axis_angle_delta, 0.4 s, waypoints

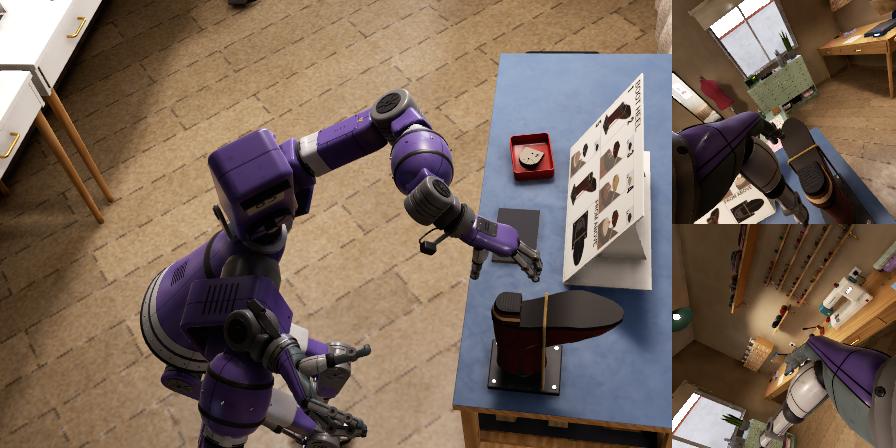R 379 -430 552, 100 0 7, 1 -99 -11, 96, tips 15 -12 123, 21 106 124, 4 106 125, -13 107 122. L 581 -64 327, 15 -7 -99, -99 7 -15, 96, tips 15 10 124, 24 -104 125, 7 -105 126, -10 -40 66. Base. Camera 627 -1033 1711, -22 60 -77, 98 13 -17

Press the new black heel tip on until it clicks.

right position: 0.0 0.0 0.0
left position: -1.2 4.6 4.3; rotation: -0.35 -0.93 0.00 14.3; thumb: 0.0 0.1 0.0; index: 0.0 -0.1 0.0; middle: 0.0 -0.2 0.0; ring: 0.0 0.0 0.0
base: 0.0 0.0 0.0
